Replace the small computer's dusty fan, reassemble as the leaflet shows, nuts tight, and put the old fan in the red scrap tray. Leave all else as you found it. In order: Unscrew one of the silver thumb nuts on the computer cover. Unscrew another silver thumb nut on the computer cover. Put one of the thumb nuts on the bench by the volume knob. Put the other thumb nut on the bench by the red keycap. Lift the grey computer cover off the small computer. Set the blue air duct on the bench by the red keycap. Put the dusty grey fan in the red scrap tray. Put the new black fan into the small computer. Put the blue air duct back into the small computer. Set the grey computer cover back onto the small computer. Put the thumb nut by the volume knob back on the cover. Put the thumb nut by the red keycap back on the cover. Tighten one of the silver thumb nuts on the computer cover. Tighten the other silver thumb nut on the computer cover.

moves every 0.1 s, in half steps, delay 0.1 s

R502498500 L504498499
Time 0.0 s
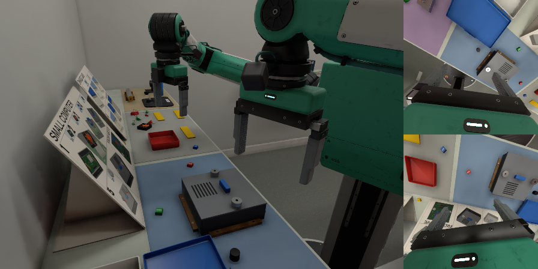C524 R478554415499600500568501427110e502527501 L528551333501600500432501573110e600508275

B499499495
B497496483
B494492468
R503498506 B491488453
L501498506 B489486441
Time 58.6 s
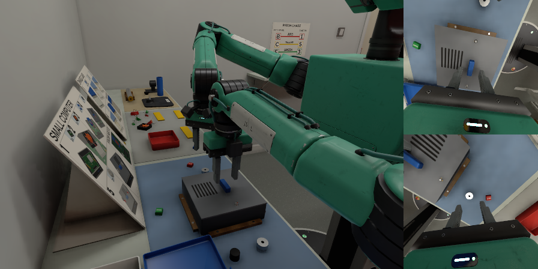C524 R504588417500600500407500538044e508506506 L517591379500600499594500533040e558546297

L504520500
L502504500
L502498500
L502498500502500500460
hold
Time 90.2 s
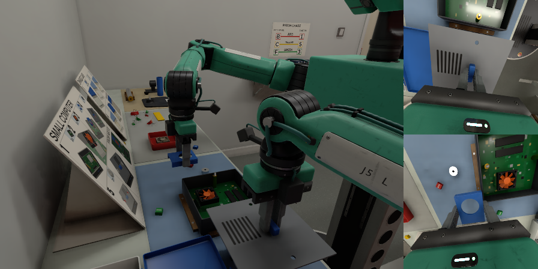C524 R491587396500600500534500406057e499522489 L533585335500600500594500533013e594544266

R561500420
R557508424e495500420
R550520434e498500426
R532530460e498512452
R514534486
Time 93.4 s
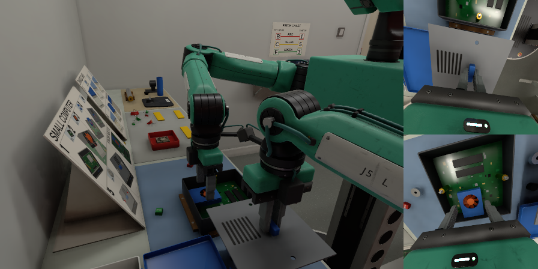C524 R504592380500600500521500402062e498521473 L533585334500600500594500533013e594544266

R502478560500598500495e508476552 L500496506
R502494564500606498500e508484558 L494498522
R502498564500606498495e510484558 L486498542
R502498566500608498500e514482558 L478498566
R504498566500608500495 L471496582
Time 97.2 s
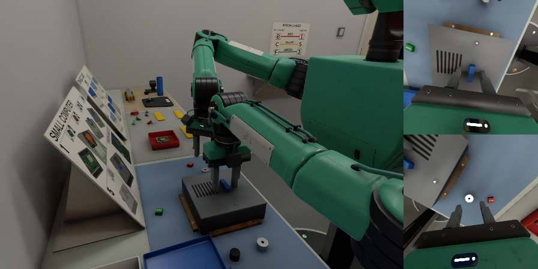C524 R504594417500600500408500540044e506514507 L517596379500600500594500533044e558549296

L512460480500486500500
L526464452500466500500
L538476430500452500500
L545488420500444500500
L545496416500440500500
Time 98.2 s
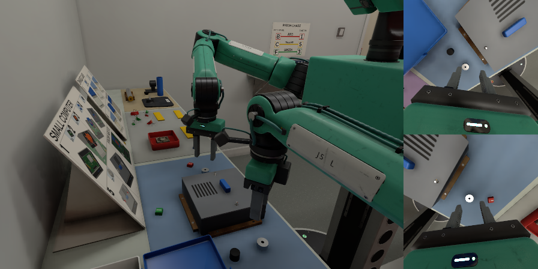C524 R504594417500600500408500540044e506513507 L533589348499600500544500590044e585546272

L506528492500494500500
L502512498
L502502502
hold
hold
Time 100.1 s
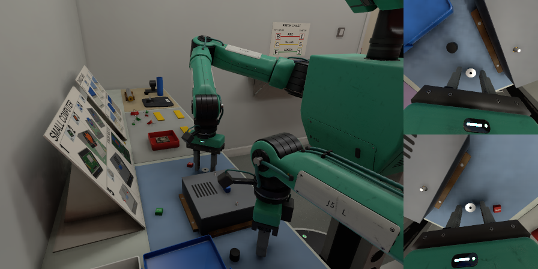C524 R505607416500600500408500540044e503519503 L535607344500600500535500594044e590555269

hold
R500498500
R500498500500500500460 L502498500500500500460
R502498500500500500460 L502498500500500500460
R502498500500500500461 L502498500500500500465
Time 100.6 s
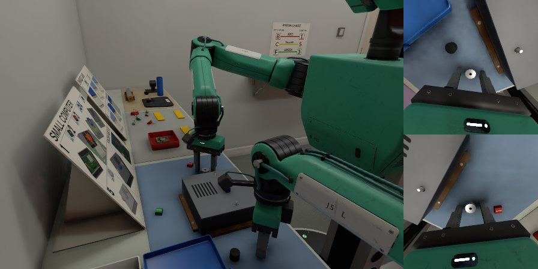C524 R505607416500600500408500540039e503520503 L535608344500600500535500594035e590555269

hold
hold
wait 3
R502478500 L500478500
R502456500 L500456502
R502432500 L502430504e492464498
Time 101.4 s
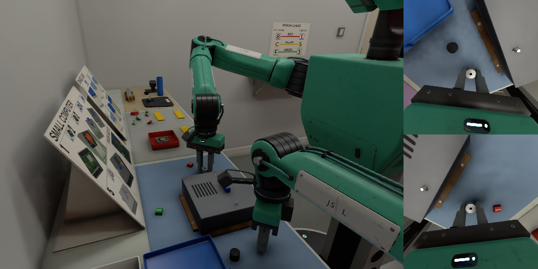C524 R505604416500600500408500540023e503519504 L535605344500600500535500594022e590554269

R504418494e514462504 L498416508e484456504
R512422470500496500500e506456476 L484420528500498500500e462462520
R518438444500492500500 L470440550500496500500e442470536
R522464426500490500500 L458464564500494500500
R525480422500488500500 L454480570500494500500
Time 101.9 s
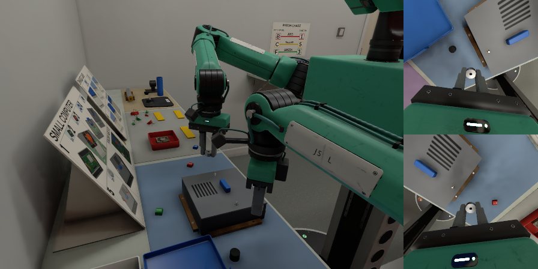C524 R507586408500600500407500536023e505509500 L530587352500600500533500594022e582544273

R522490436500490500500 L464490560500496500500
R518492456498494500500 L478494540
R512494478 L490496522
hold
hold
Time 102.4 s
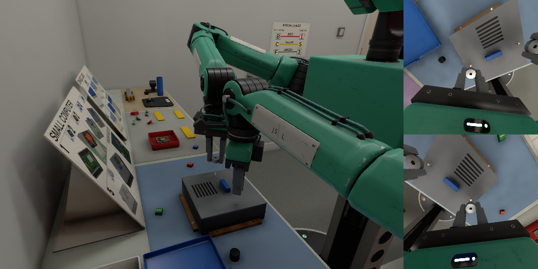C524 R512584395500600500405500530023e503507485 L522585363500600500531500595022e569543284

hold
L502498500
R502502502 L502500500
R502516502 L502514500
R500528500 L502530500
R500532500500502500500 L502534500500502500500
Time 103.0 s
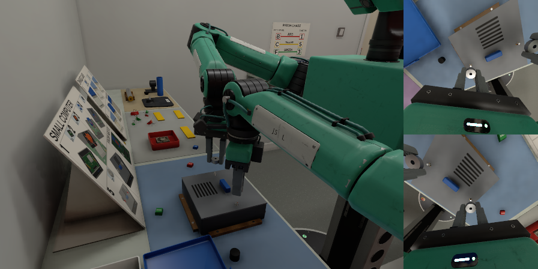C524 R512586395500600500405500530023e502508485 L522587363500600500531500595022e569544284

R502530500e496510490 L502530500
R504524502 L502524500
R502516502 L502518500
R502510502 L502510502
hold
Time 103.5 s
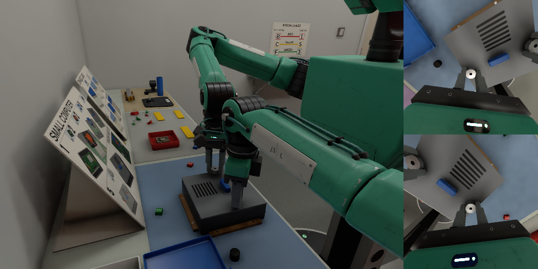C524 R512593395500600500405500531023e501511484 L523595363500600500531500595022e569548284

hold
R500500502500550500500 L502502500500550500500e500494500
R500502502502600500500 L502502500500600500500
R500502502502618500500 L502502500500618500500
R500500502500620500500e508476488 L502502502500618500500
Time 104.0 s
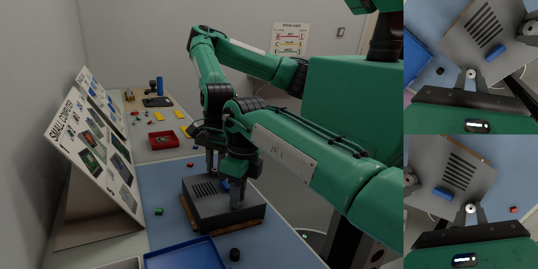C524 R512593395500600500422500563023e502510483 L523595363500600500563500578022e569547283

R500500502500620500500 L502502502500618498500
R500500502500618498500 L502502502500620498500
R500500502500618498500e510476486 L502502502500620500500e500498500
R500500502500620498500 L502502502500620500500
R500500502500620500500 L502502502500620500500
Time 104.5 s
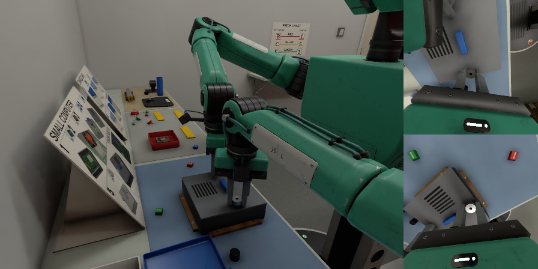C524 R512594395500600499532501595023e505501480 L522595363499600500595501468022e570547283

R500500502500612500500 L502502502498612500500
R500500502500570498500 L502502502498570500500
R500500502500526500500 L504502502500526500500
hold
hold
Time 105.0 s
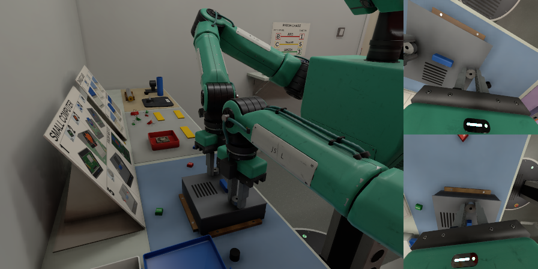C524 R512594395499600499583501556023e506497479 L522595363500600500557501417022e570547283

R500500502502500500526 L504502502498502500527
hold
L502502502500500500500
hold
R504498500500492500500e498500500 L502498500500492500500e500494500
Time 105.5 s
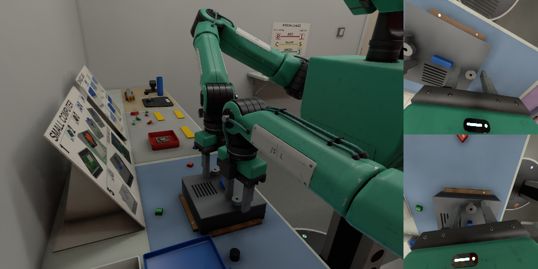C524 R511594395500600500583500556049e506498478 L522595363500600500556500417049e569547283

R502498500500450500500e494510502 L502498500500450500500e500494500
R502498500500406500500 L502498500500406500500
R502500502500386500500 L502498500500386500500
R502500502498384500500 L502498502500382500500
R502498500498384500500e488528510 L502498502500384500500e496500502
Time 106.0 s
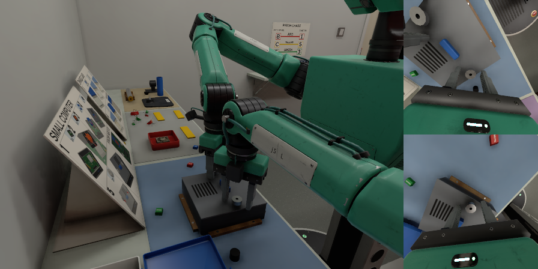C524 R511594395500600500538500593049e504502480 L523595363500600500593500462049e570547283

R502498500500382502500 L502498502500382500500
R502498500500382502500 L502496500500382500500
R502498502500382500500 L502498500500382500500
R500498502500382500500e492524506 L500498500500382500500e498500498
R502498500500390500460 L502498502500390500460
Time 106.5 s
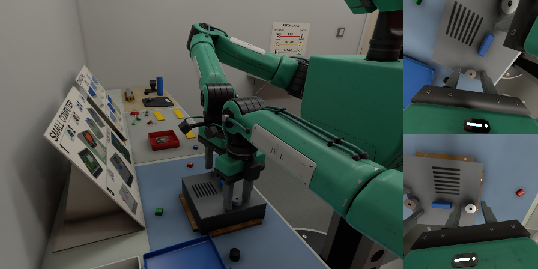C524 R511594395500600500426500567049e501510483 L523595363500600500567500574049e569548284

R502498500500432500460 L502496500500432500460
R502500500498476500460 L502498500500476500460
R502500500498496500474 L502498500500496502477
R502500500500508500500 L502498500500508500500
R502500500500550500500 L502498500500550500500
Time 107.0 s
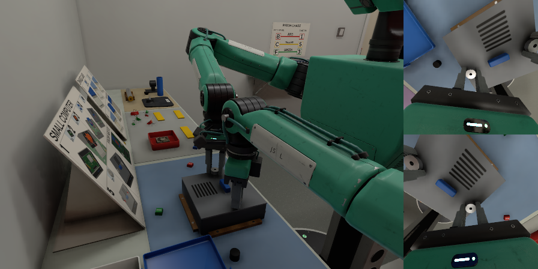C524 R511594395500600500405500531023e501512484 L523595363500600500531500595023e569548284

R502500500500594500500e506480494 L502498500500594500500
R502500500500614500500 L502500500500614500500
R500498500500618500500 L502500500500618500500e500496500
R500498500500618500500 L502498500500618500500
R500498500500616500500 L502498500500616500500
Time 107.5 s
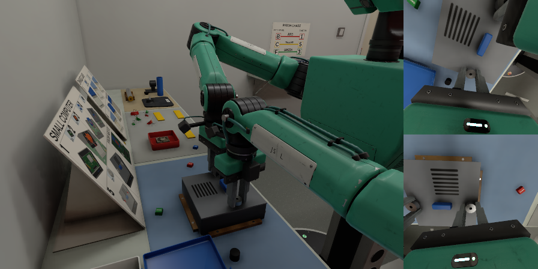C524 R512594395500600500458500591023e502507482 L523595363500600500590500543023e569547284

R500498500500618500500e512474488 L502498500500618500500
R500498500500618500500 L502498500500618500500e500498500
R500498500500616500500 L502500500500616500500
R500498500500610500500 L502500500500610500500
R500498500500570500500 L502498500498570500500
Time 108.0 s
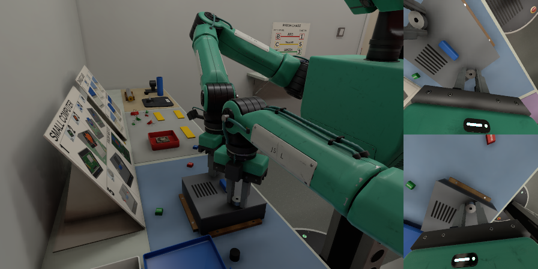C524 R512594395499600500562500579023e505499479 L522595363500600500579500439023e570547283

R500498502500526500500 L502498500500526500500
hold
hold
R502498500500498500526 L502498500498500500526
hold
